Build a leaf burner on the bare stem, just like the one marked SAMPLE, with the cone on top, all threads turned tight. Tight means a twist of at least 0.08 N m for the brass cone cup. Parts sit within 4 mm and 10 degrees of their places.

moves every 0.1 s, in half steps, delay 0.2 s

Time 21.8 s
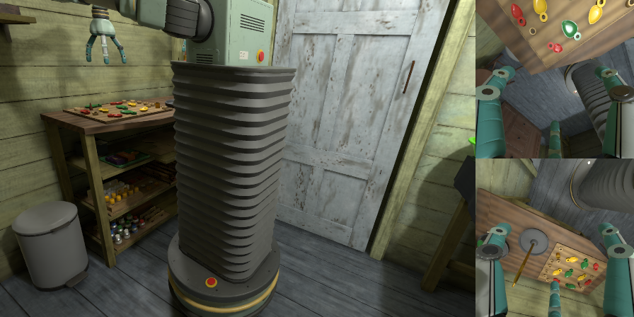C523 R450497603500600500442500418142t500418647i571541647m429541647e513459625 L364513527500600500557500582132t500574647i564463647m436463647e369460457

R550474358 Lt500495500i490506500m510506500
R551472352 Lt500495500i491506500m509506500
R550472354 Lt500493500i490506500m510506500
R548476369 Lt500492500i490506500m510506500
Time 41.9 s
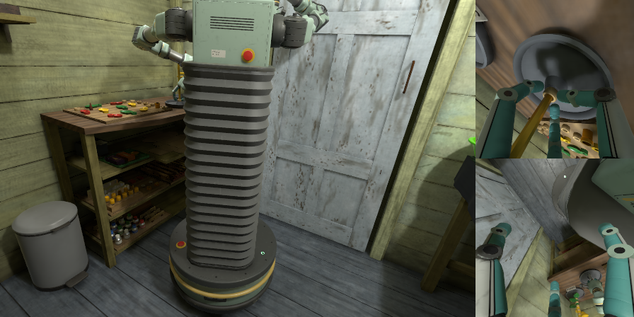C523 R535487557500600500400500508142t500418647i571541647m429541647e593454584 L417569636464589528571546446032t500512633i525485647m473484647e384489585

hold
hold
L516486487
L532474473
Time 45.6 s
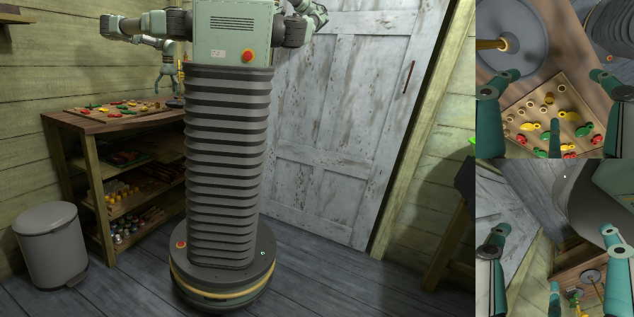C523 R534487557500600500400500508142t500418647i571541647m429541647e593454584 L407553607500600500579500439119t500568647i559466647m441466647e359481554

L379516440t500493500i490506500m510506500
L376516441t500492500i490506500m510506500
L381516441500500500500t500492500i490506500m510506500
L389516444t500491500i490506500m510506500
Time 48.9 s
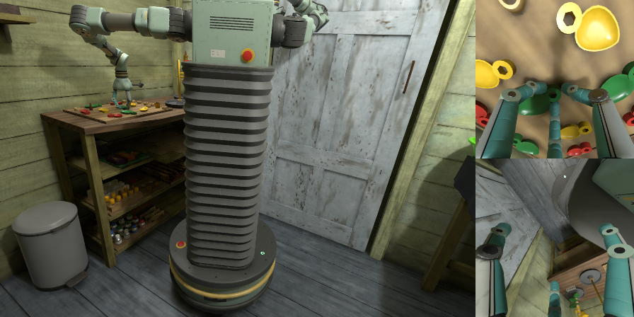C523 R534487557500600500400500508142t500418647i571541647m429541647e593454584 L353573582500600500579500439028t500520647i519489647m480489647e351479521

Lt500497500i501500500m501500500
Lt500497498i494503497m505503497
Lt500494496i489506495m509505495
Lt500495497i490506496
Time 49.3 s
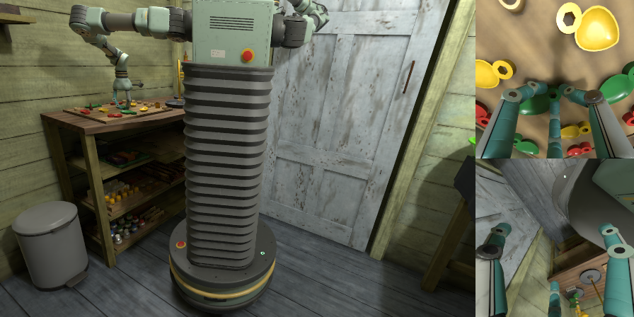C523 R534487557500600500400500508142t500418647i571541647m429541647e593454584 L353573582500600500579500439023t500516647i519489647m482490647e351479521

Li491505497
hold
Lt500494497
Li491505496
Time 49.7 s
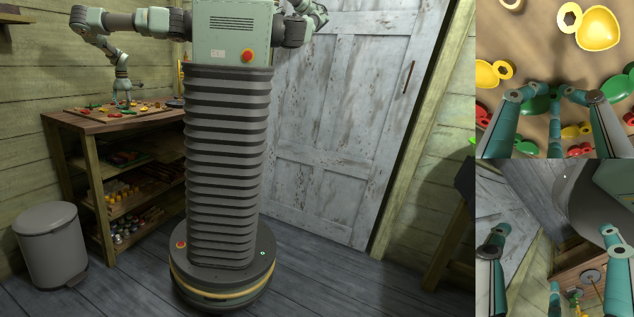C523 R534487557500600500400500508142t500418647i571541647m429541647e593454584 L353574582500600500579500439021t500516646i517490646m483491646e351479521

hold
Lm509505496
L502486497i490505496
L502466497
L504440501t500493497i490505495m510505495e500498481
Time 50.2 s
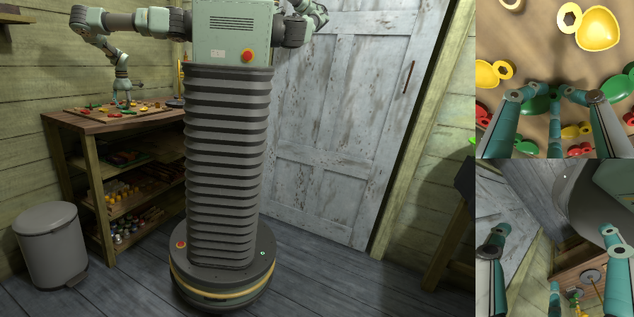C523 R534487557500600500400500508142t500418647i571541647m429541647e593454584 L353573582500600500579500439020t500515646i517490647m483491646e351479521

L507416504500496500500i489506495e501496477
L521398516500482500500m511505495e500498488
L537386531500462500500t500492497e502496508
L548388541500442500500e500498529
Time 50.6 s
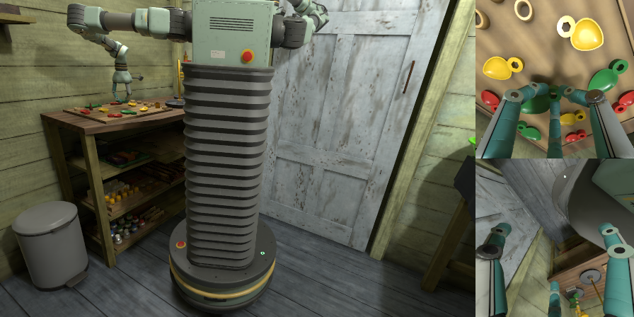C523 R534487557500600500400500508142t500418647i571541647m429541647e593455583 L354562583500600500580500440020t500515646i517490647m483491646e350478517

L551402543500430500500t500493497i488506494m511506495
L548414541499424502500
L545422537499422502500
L544422536500422500500
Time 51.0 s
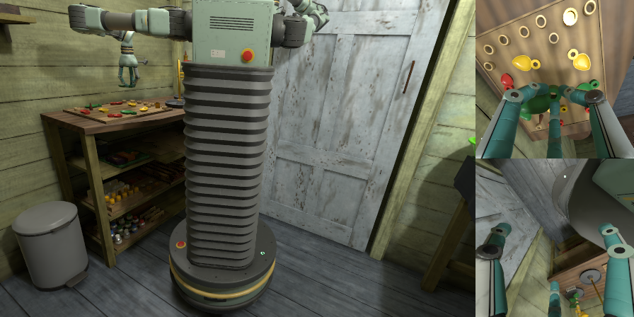C523 R534487557500600500400500508142t500418647i571541647m429541647e594454583 L362543590500600500596500473020t500515646i517490647m483490646e351478520

L544422536500422500500
L545422537500422500500
L544424538500422500500
L544424538500422500500
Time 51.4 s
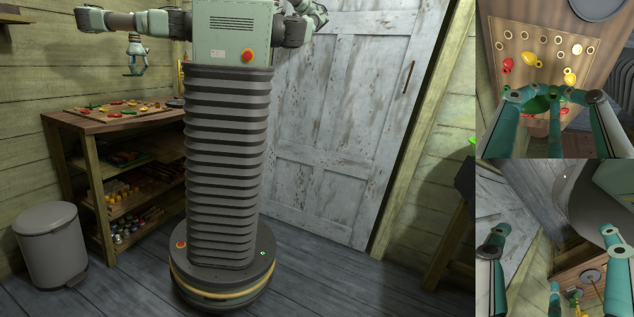C523 R534487557500600500400500508142t500418647i571541647m429541647e593454584 L369531597500600500599500517020t500515646i517490647m483490646e351477529

L544424538500422500500
L545424537500422500500e521476566
L545424537500422500500
L549426539500422500500
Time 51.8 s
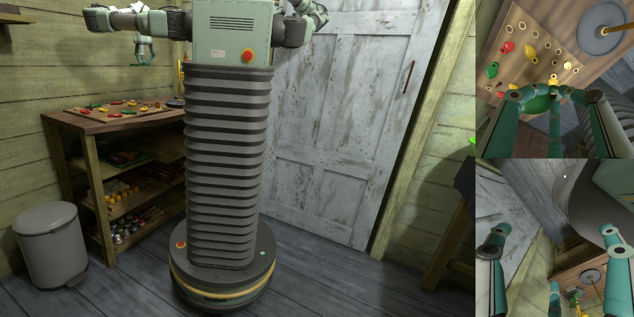C523 R534487557500600500400500508142t500418647i571541647m429541647e593454584 L378516605500600500574500567020t500515646i517490647m483490646e354475540

L551432543500422500500
L556440549500422500500e537460575
L560448551499424502500e541452570
L564458556499424502500e544452567
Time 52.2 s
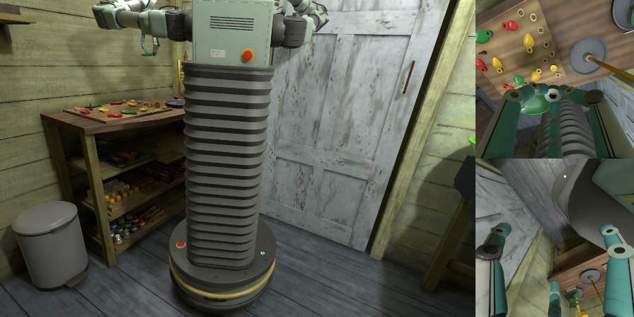C523 R534487557500600500400500508142t500418647i571541647m429541647e593454584 L387503613501600500532500595020t500515646i517490647m483490646e358470552

L569468559500422500500e549462571
L573476567500426500500m512505494e558472579
L581486574500434500500
L581494574500450500500
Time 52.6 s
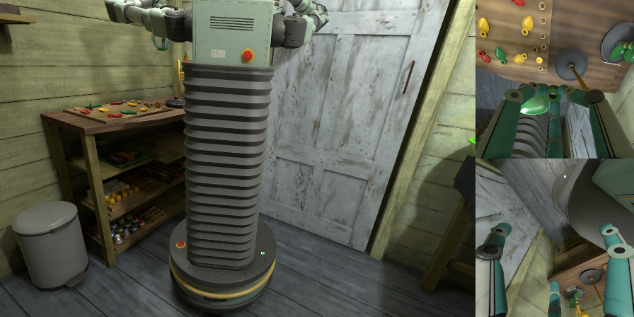C523 R534487557500600500400500508142t500418647i571541647m429541647e593454584 L399496624500600499483501599020t500515646i517490647m483491646e366462564

L574496565502468501500
L553496544502484501500
L529496521
hold
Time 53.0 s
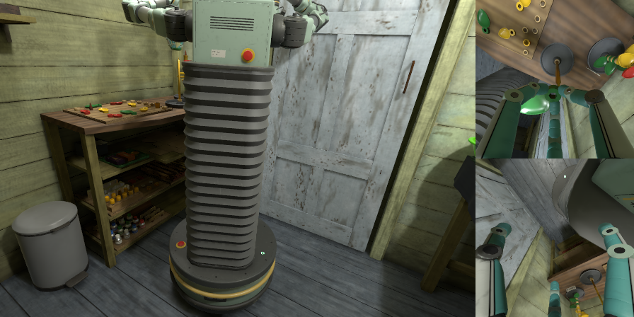C523 R534487558500600500400500508142t500418647i571541647m429541647e593454584 L411495636500600499456501590020t500515646i517490647m483490646e378459579

L502496497501500498500
L501496496
hold
L502506497499498502500
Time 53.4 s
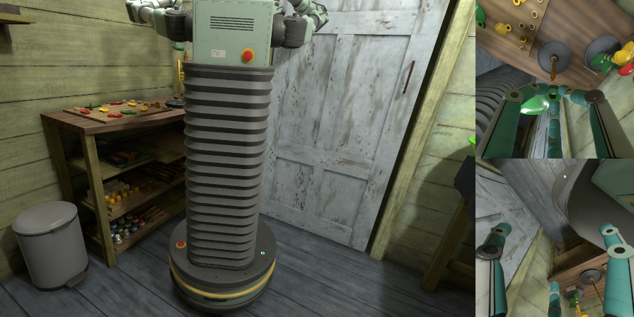C523 R534487557500600500400500508142t500418647i571541647m429541647e593454584 L415495639500600499454501589020t500515646i517490647m483490646e381459581

L501520496496494502500
L500534493496494502500
L500544493
L501548496
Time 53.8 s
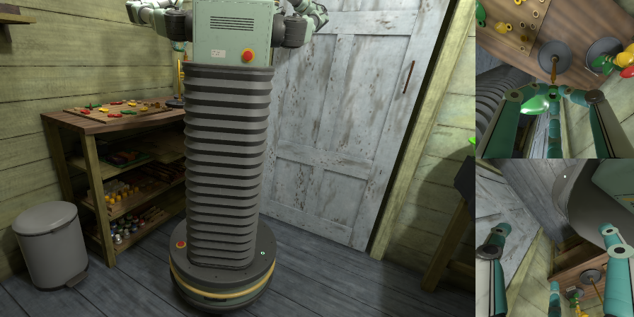C523 R534487557500600500400500508142t500418647i571541647m429541647e593454584 L415497639500600498453501588020t500515646i517490647m483490646e381460582

L501550496
L502550497
L502550497
L501550498
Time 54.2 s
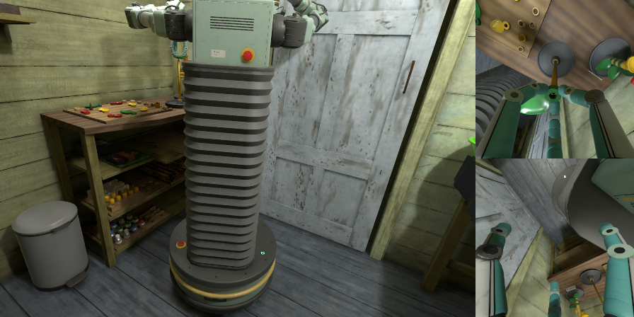C523 R534487557500600500400500508142t500418647i571541647m429541647e593454584 L414506639499600497451502587020t500515646i517490647m483490646e380466581

L499552497
L501550496
L501548496
L499544497
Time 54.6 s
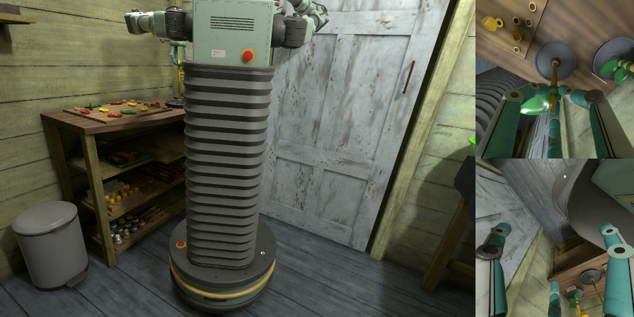C523 R535487558500600500400500508142t500418647i571541647m429541647e593454584 L414516639499600497451502587020t500515646i517490646m483490646e378472581

L499536497
L501526496
L501518496
L501510496
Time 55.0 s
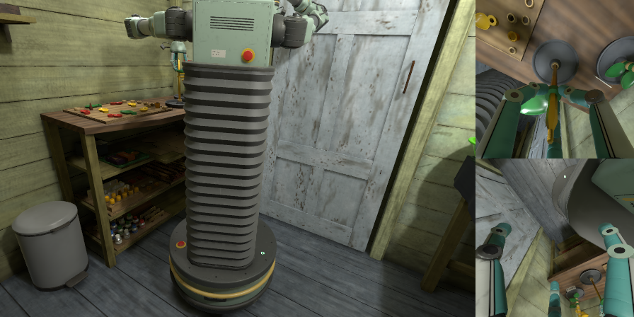C523 R535487558500600500400500508142t500418647i571541647m429541647e593454584 L414525639500600497451502587020t500515646i517490646m483490646e378477581

hold
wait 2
Lt500496499i494503498m506503498
Lt500499500i499500500m501500500
Lt500502500i501499500m499499500
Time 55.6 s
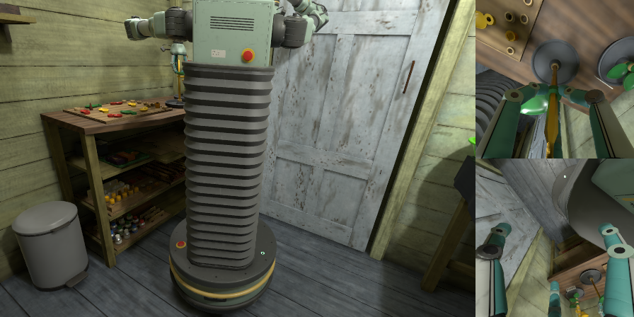C523 R535487557500600500400500508142t500418647i571541647m429541647e593454584 L414528639500600498451502587020t500515646i517490646m483490646e378479580

Lt500503500i502499500m498498500
Lt500504499i504498499m497498499
Lt500510500i507496500m494496500
Lm493495500
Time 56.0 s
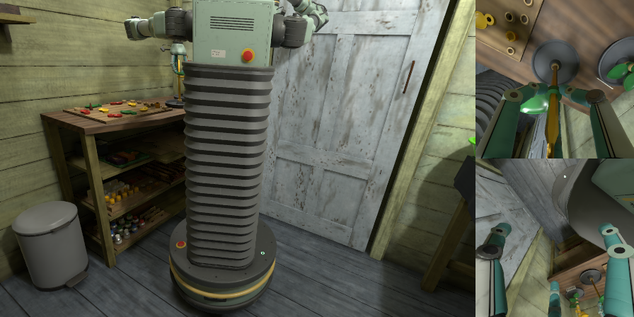C523 R534487557500600500400500508142t500418647i571541647m429541647e593454584 L414528638500600498451502587024t500517647i518489647m480490647e377479580

Li504498500m493495500
Lt500503500
Lm501500500
L503482499m503502500
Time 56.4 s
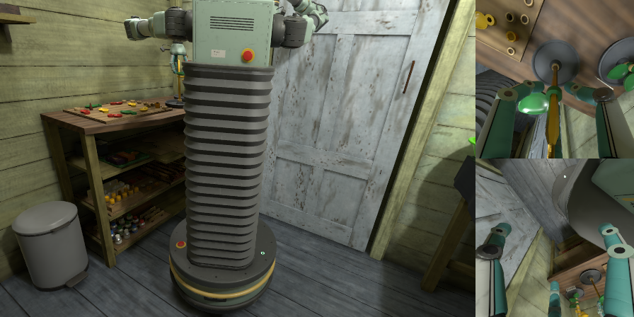C523 R534487557500600500400500508142t500418647i571541647m429541647e593454584 L414528638500600497451502587040t500527647i524486647m474485647e377479580

L503458499
L501430498m502501500
L502410497
L501400496
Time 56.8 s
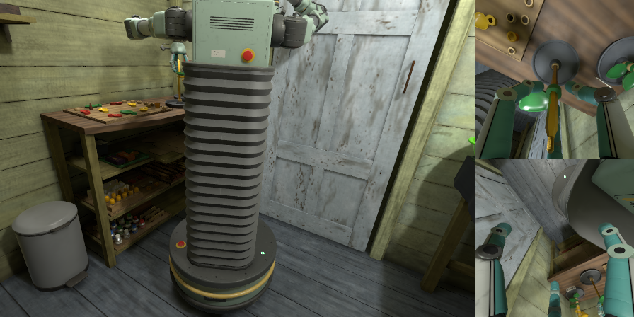C523 R534487557500600500400500508142t500418647i571541647m429541647e593454584 L414525639500600497451502587041t500528646i524486646m475486646e378477581

L496398495
L475408491
L443424484
L407452478
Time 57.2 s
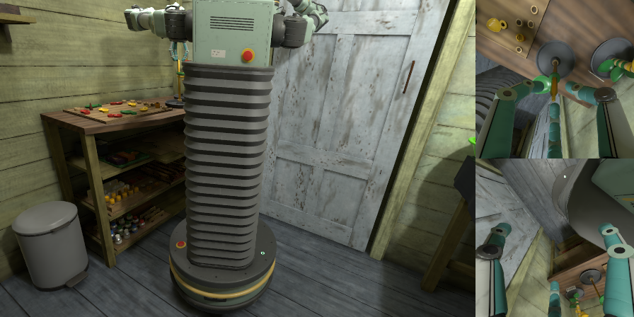C523 R534487557500600500400500508142t500418647i571541647m429541647e593454584 L414511638500600498451502587040t500528646i524486646m475486646e379467581

L380480472
L369518470
L374554470502498501500
L390586474
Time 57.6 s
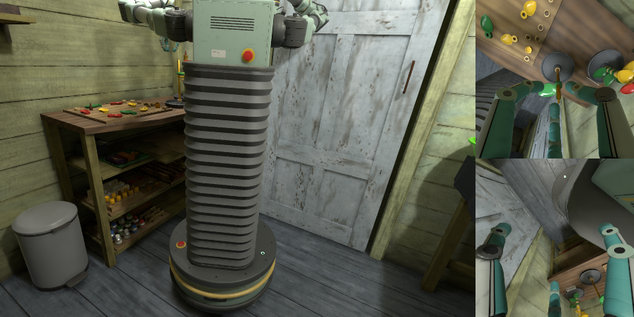C523 R535487557500600500400500508142t500418647i571541647m429541647e593454584 L399498635500600498451502587040t500528646i524486646m475486646e374460574

L409608479502498501500
L426620482
L436628485502498501500
L442632486
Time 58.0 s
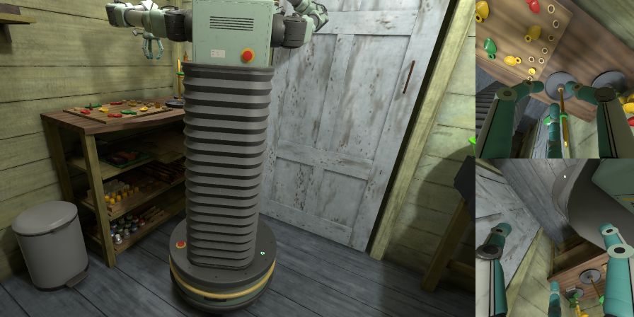C523 R534487557500600500400500508142t500418647i571541647m429541647e593454584 L377513631500600498451502587040t500528646i524486646m475486646e365468564

L445634486503498499500
L447630487
L451620487
L459602490
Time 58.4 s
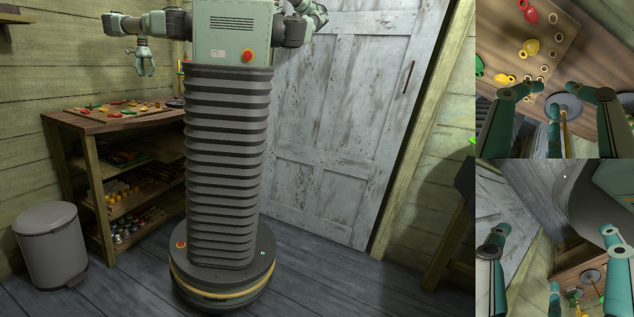C523 R534487557500600500400500508142t500418647i571541647m429541647e593454584 L366538629500600498450501587040t500528646i524486646m475486646e362479559

L468584491
L478556493
L489528495
hold
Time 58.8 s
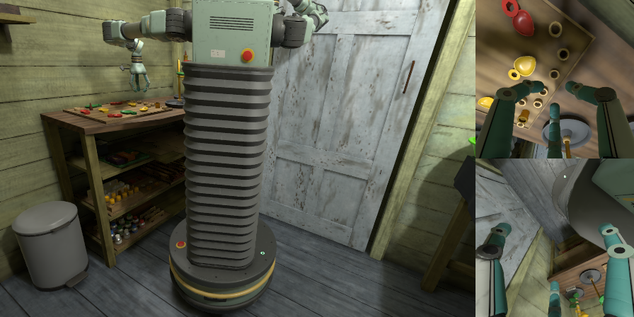C523 R534487557500600500400500508142t500418647i571541647m429541647e593454584 L357558627500600499450501586040t500528646i524486646m475486646e362487558

L502498497502500501500
hold
hold
hold
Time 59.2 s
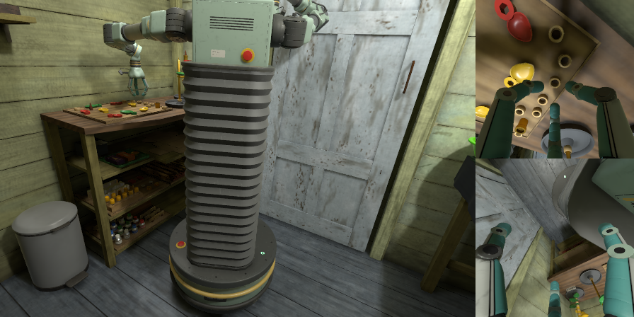C523 R534487557500600500400500508142t500418647i571541647m429541647e593454584 L356562627500600499450501586040t500528646i524486646m475486646e362488558

L504512498t500499500i499501500m502501500
L504528498t500495499i494504498m506504498
L506540499t500499500i499501500m501501500
L503540499t500496499i495503499m505503499
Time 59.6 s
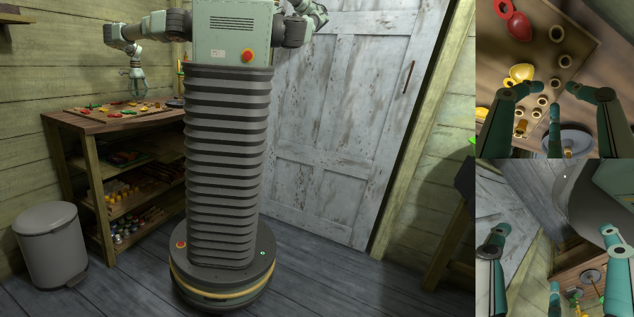C523 R534487557500600500400500508142t500418647i571541647m429541647e593454584 L356563627500600500449500586040t500528646i524486646m476486646e362488558

L501536498t500501501i501499501m499499501
L502528497m499499501
L502514497
hold
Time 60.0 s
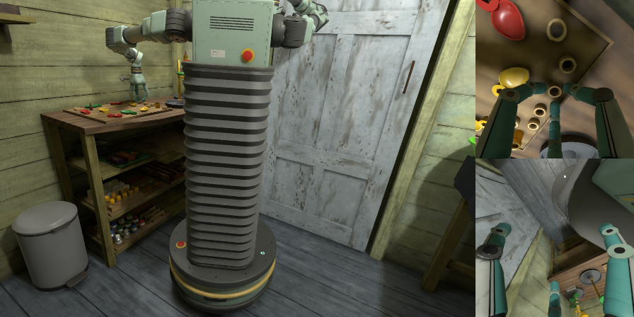C523 R534487557500600500400500508142t500418647i571541647m429541647e593454584 L356571627500600499449501586031t500524646i520488646m480489646e363492560

hold
hold
Lt500494500i496502501m505503500
hold
Lt500494500i496503500
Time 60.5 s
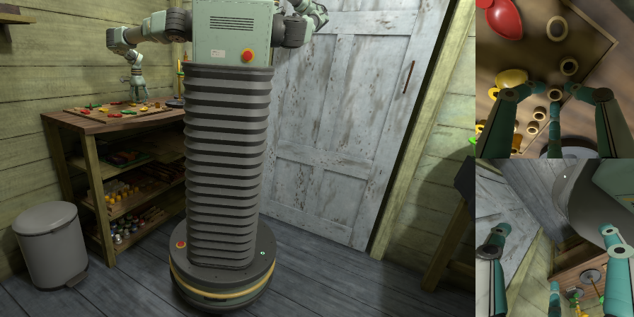C523 R534487557500600500400500508142t500418647i571541647m429541647e593454584 L356573627500600499449500586035t500526647i522487646m478487647e363493560

Lt500494500i495503500m505503500
Lt500494500i495503500m505503500
Lt500498499i498501499m502501499
Lt500496497i494504496m506503496
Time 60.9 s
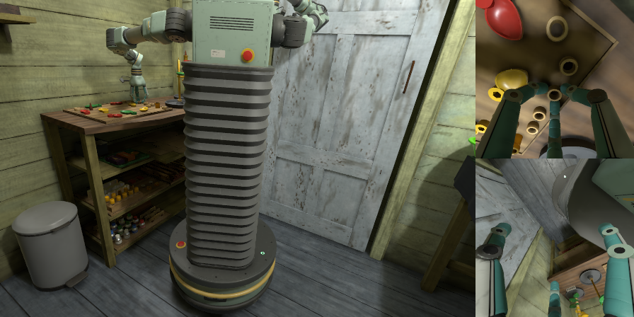C523 R534487557500600500400500508142t500418647i571541647m429541647e593454584 L356573627500600499449500586024t500519647i518489647m483490647e363493560

Lt500492496i490506494m510506494
Lt500491496i488507494m512507494
Lt500491496
hold
Lm511506495
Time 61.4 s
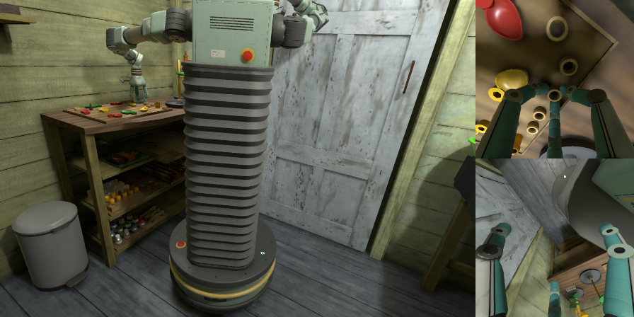C523 R534487557500600500400500508142t500418647i571541647m429541647e593454584 L356573627500600499449500586021t500518647i517490646m484491646e363493560

hold
hold
L503478499
L503456499
L504430498
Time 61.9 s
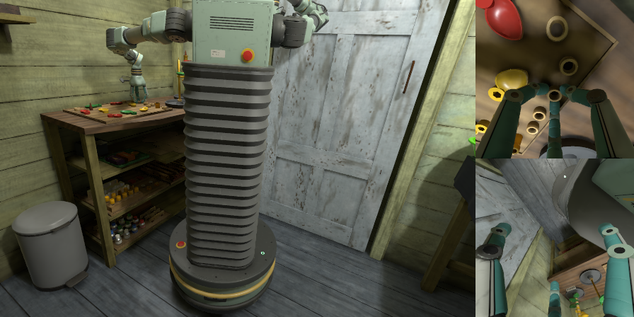C523 R534487557500600500400500508142t500418647i571541647m429541647e593454584 L356573627500600499449500586021t500518646i517490646m484491646e363493560

L509412497
L520390499
L534376503
L546366506
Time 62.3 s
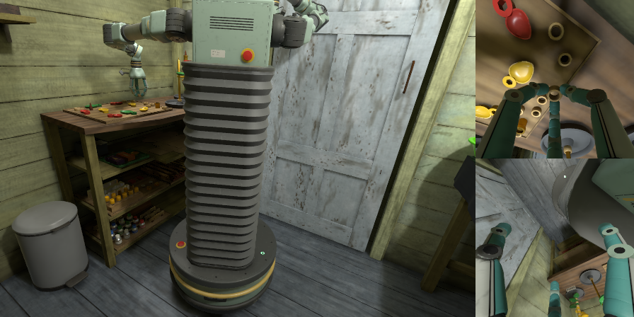C523 R534487557500600500400500508142t500418647i571541647m429541647e593454584 L357560627500600500449500586021t500518646i517490646m484491646e362488558

L554364509500500500500
L557362508
L558362509
L559362508
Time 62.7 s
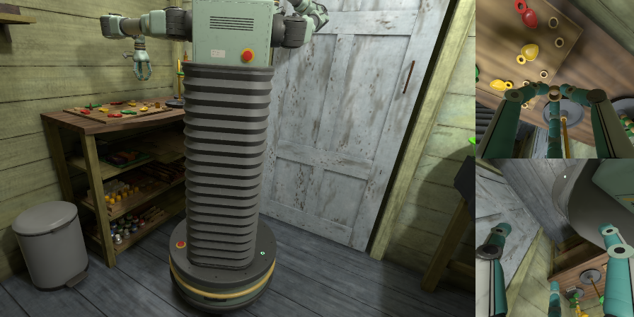C523 R534487557500600500400500508142t500418647i571541647m429541647e593454584 L365536629500600500449500586021t500518646i517490646m484491646e361480557

L561364509
L574372510
L589384513i489506495m511507495
L611410517
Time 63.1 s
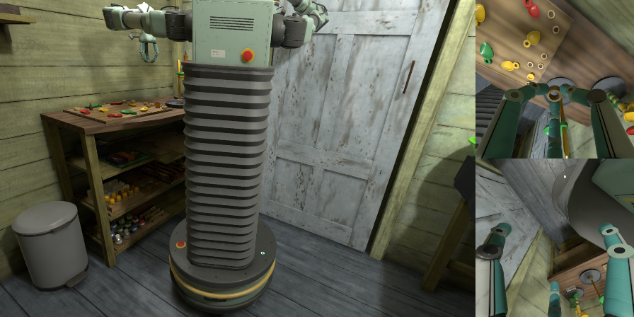C523 R534487557500600500400500508142t500418647i571541647m429541647e593454584 L374514631500600500449500586021t500518646i517490646m484491646e363470562

L623434520
L626462523
L618482520
L602494516
